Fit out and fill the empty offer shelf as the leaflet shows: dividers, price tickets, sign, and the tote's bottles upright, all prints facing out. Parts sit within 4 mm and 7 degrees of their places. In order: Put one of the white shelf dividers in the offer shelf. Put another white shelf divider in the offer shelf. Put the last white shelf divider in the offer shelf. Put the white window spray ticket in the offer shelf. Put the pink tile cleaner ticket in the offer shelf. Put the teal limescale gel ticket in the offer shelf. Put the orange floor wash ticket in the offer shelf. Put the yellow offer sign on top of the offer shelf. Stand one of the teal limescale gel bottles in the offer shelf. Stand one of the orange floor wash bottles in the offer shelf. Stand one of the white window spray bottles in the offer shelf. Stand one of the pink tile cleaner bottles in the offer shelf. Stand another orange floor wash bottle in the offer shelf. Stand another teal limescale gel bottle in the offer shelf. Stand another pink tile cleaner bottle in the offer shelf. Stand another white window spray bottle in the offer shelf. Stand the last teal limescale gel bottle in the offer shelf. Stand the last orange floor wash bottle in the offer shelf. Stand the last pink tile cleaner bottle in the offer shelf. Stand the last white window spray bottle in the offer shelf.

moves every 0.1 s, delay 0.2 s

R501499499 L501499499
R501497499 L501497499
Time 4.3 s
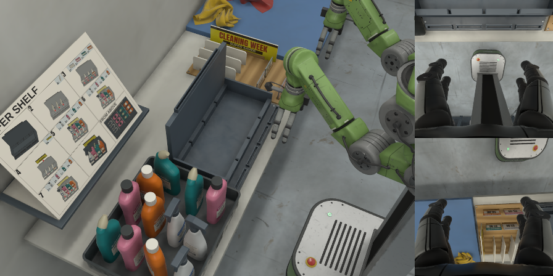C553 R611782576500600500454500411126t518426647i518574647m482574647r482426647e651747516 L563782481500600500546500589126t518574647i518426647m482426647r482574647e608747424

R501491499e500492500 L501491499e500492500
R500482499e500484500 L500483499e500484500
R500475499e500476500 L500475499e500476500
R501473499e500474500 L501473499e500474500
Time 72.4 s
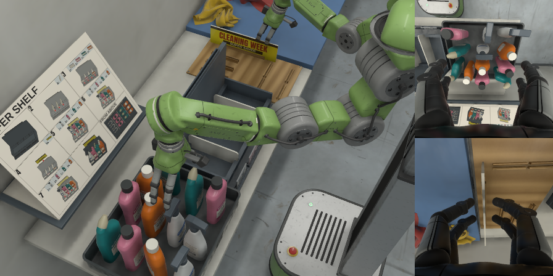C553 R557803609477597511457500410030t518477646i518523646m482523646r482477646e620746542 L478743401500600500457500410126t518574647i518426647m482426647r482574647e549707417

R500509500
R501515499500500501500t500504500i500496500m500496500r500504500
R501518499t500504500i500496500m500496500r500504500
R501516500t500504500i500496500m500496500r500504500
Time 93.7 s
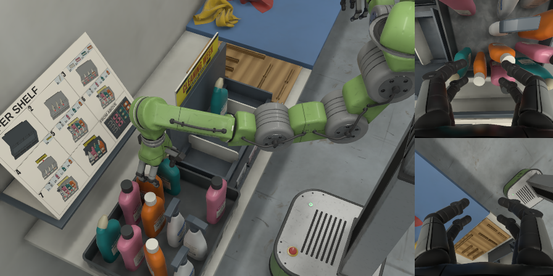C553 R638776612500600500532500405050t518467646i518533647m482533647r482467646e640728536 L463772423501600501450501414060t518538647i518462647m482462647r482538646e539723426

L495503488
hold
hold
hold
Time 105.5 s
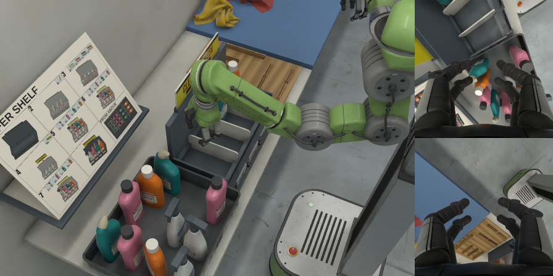C553 R639776612500600500532500405050t519467646i518533647m482533647r482467646e640728537 L493756447491599514556517419042t519529647i518471647m482471647r482529647e567730431

L481510436501479502500
L480516438501479503500
L481522446501481503500
L482525455500483503500
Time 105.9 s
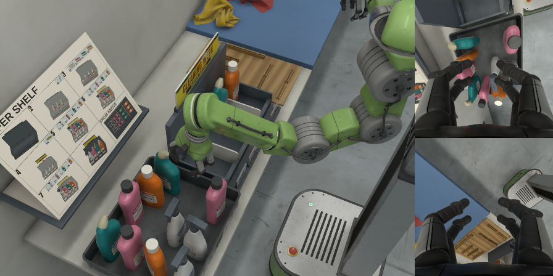C553 R639776612500600500532500405050t518467646i518533647m482533647r482467646e640728537 L485758421484598513577520440042t519529647i518471647m482471647r482529647e561734423

L486524471500489502500
L491521485500494502500
L497512495
L500504499499499501500
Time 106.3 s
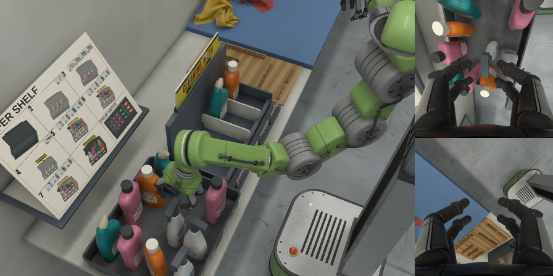C553 R638776612500600500532500405050t518467646i518533647m482533647r482467646e640728537 L477767403479597510588523459042t519529647i518471647m482471647r482529647e557740416

hold
hold
hold
hold
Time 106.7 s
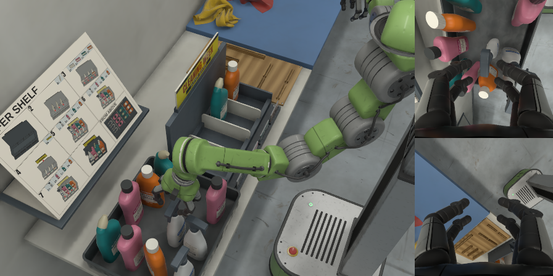C553 R639776612500600500532500405050t519467646i518533647m482533647r482467646e640728537 L476771402478597509589524461042t519529647i518471647m482471647r482529647e557742416

L502500500
L502500501
hold
hold
hold
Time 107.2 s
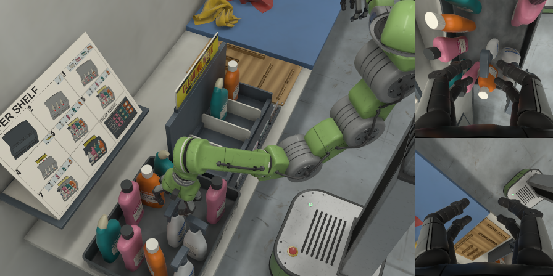C553 R638776612501600500532500405050t518467646i518533647m482533647r482467646e640728537 L476771402478597509589524460042t519529647i518471647m482471647r482529647e557742416

L500508501t500494500i500505500m500505500r500494500
L499518501501500500500
L497522502t500494500i500506500m500505500
L497520502t500494500i500506500m500505500r500494500
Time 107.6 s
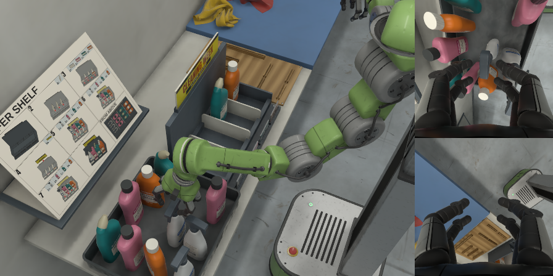C553 R639776612500600500532500405050t518467646i518533647m482533647r482467646e640728537 L476773402478597509589524460037t519526647i518473647m482473647r482527647e557742416

L498512501t500494500i500506500m500505500r500494500
L500504500500501501500t500494500i500506500m500505500r500494500
L501499500t500494500i500506500m500505500r500494500
Lt500497500i500506500m500505500r500494500
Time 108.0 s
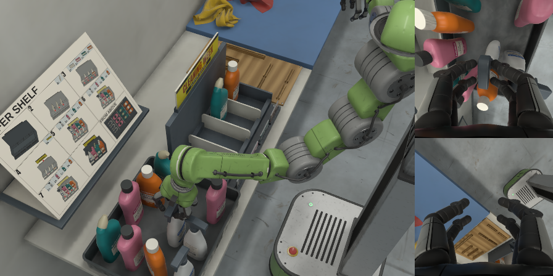C553 R638776612501600500532500405050t519467646i518533647m482533647r482467646e640728537 L475780403478597510589524461023t519519647i518480647m482479647r482520647e558744417

Lt500500499i500501500m500505500r500499500
Lt500492496i500512495m500510496r500489495
Lt500478490i500529485m500527486r500472485
Lt500468483i500542473m500540474r500458473
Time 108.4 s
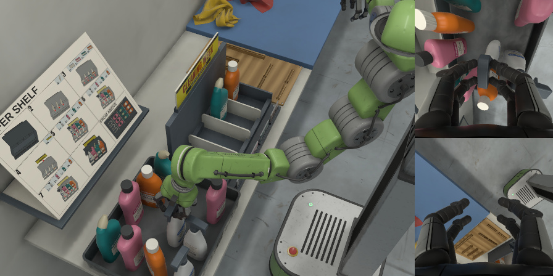C553 R639776612500600500532500405050t518467646i518533647m482533647r482467646e640728537 L475780403478597510588524460020t519518647i518482648m482482647r482518648e558745417

Lt500467481i500544470m500543471r500456470
Lr500457471
Li500545470
Lm500542472r500458472
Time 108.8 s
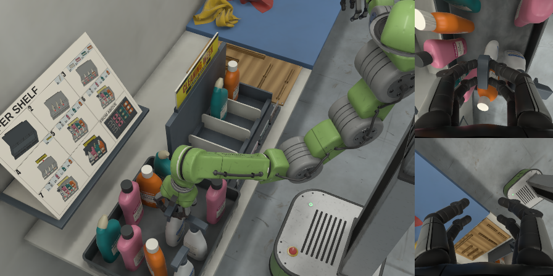C553 R638776612501600500532500405050t519467646i518533647m482533647r482467646e640728537 L475780403478597510588524460015t519514646i518484646m482484646r482515646e558745417

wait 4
L502497500
hold
hold
hold
L501488500
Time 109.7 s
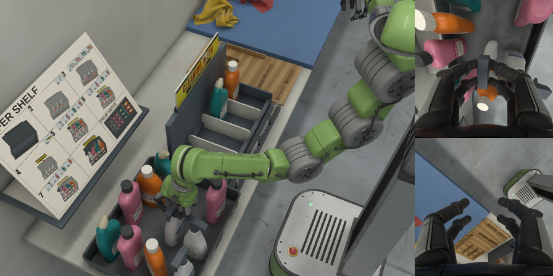C553 R638776612501600500532500405050t518467646i518533647m482533647r482467646e640728537 L475780403478597510588524460015t519514646i518484646m482484646r482515646e559745417

L502478502
L506468512
L511463525
L515464540
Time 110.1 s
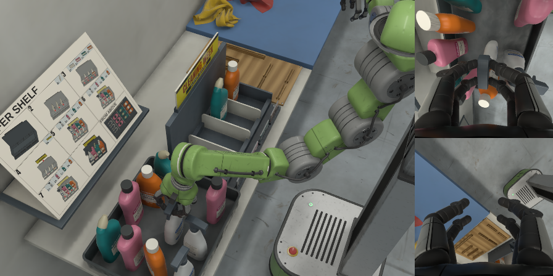C553 R638776612501600500532500405050t518467646i518533647m482533647r482467646e640728537 L475778403478597510588524460015t519514646i518484646m482484646r482515646e558744417

L518470550500501499500
L519480557500502497500
L517484559500503497500
L514488561500503497500
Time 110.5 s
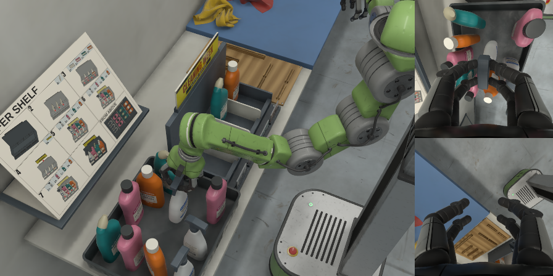C553 R638776612501600500532500405050t519467646i518533647m482533647r482467646e640728537 L479764415477597510588525460015t519514646i518484646m482484646r482515646e560741422

L511490561500502497500
L509492562
L507492560501501499500
L505492554
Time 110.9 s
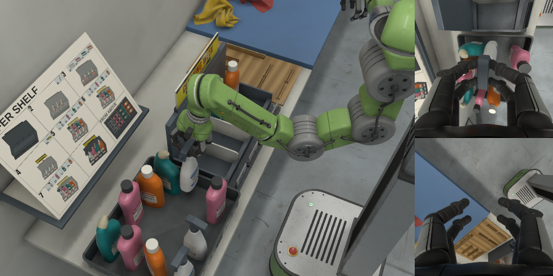C553 R638776612501600500532500405050t518467646i518533647m482533647r482467646e640728537 L486758442482598509588521456015t519514646i518484646m482484646r482515646e562738431

L504492547
L503494535
L503497523
L502497510
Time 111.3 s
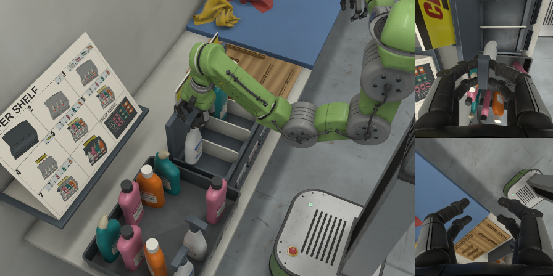C553 R638776612501600500532500405050t519467646i518533647m482533647r482467646e640728537 L488756465483598510588520456015t519514646i518484646m482484645r482515646e561735440

hold
L501498499
hold
L501498499
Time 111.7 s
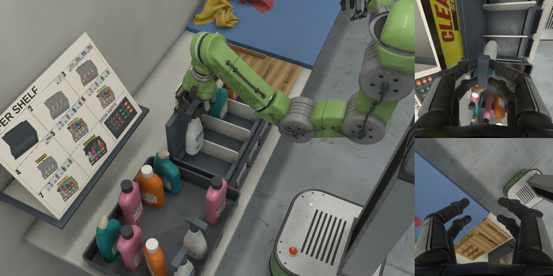C553 R638776612501600500532500405050t518467646i518533647m482533647r482467646e640728537 L489755472483598510588520456015t519514646i518484646m482484645r482515646e560735442

L501499499
L500504499
L498511499e500505500
L497520499500499499500e503506499
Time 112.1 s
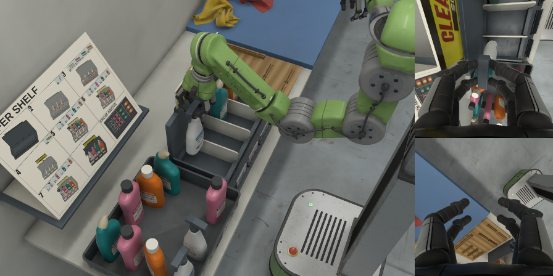C553 R638776612500600500532500405050t519467646i518533647m482533647r482467646e640728537 L489755472483598510587520456015t519514646i518484646m482484645r482515646e560735442

L498528500e506509498
L498531500500499500500
L499530500
L499522500
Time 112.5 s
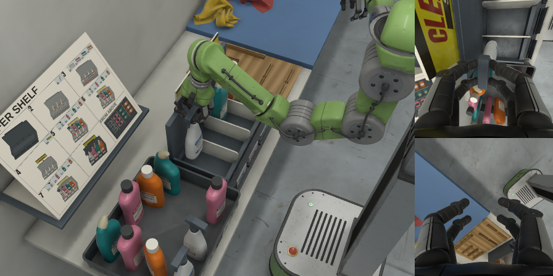C553 R638776612500600500532500405050t518467646i518533647m482533647r482467646e640729537 L487762472484598510588519456015t519514646i518484646m482484645r482515646e561738442

L500516500501499500500
L500510499
L501507499
L502503499
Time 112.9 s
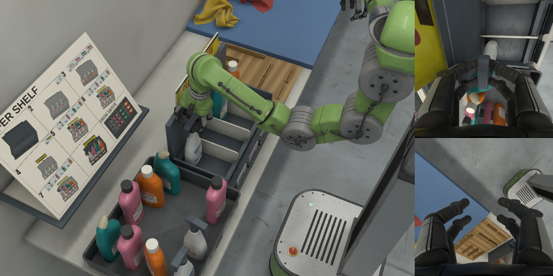C553 R638776612500600500532500405050t518467646i518533647m482533647r482467646e640729537 L486774473484598510588519457015t519514646i518484646m482484645r482515646e563743441

hold
hold
hold
hold
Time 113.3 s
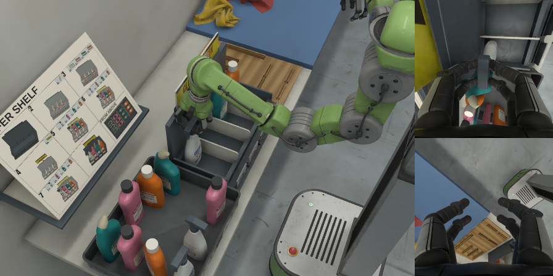C553 R639776612500600500532500405050t519467646i518533647m482533647r482467646e640729537 L487776473484598510589519458015t519514646i518484646m482484645r482515646e564744441

L500500498
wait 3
L501502499t499476487i500536479m500533482r500466481
Lt500491496i500514495m500512495r500487495
Lt500501500i500500501m500500501r500500501
L501501498t500501500i500499500m500499500r500501500
